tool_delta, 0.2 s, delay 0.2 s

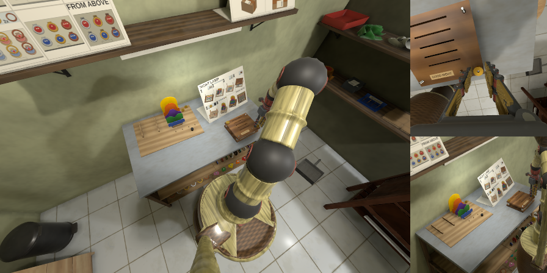R 383 787 598, 0 100 0, 95 0 32, 33. Base. Camera 870, 0 85 53, 100 0 0

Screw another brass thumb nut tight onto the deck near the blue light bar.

R500499500499500389500
